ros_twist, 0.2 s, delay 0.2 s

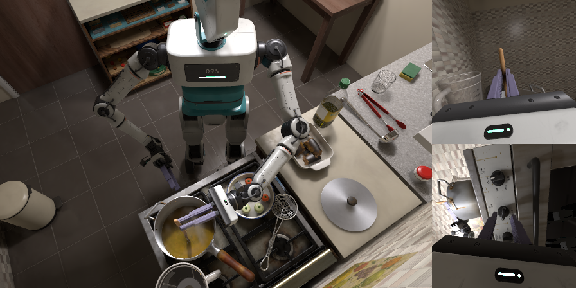R 436 -185 795, 87 49 0, -15 26 -96, 40. L 681 -99 1131, 43 -89 15, -90 -43 0, 11. Base. Camera 864 13 1978, -48 0 -88, 1 100 -1

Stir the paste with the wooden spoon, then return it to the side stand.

right_twist: {linear: {x: 0.000, y: 0.000, z: 0.000}, angular: {x: 0.00, y: 0.00, z: 0.00}}
right_gripper: {position: 0.040}
left_twist: {linear: {x: -0.132, y: -0.033, z: 0.002}, angular: {x: 0.00, y: 0.00, z: -0.23}}
left_gripper: {position: 0.000}
cmd_vel: {linear: {x: 0.000, y: 0.000}, angular: {z: 0.00}}
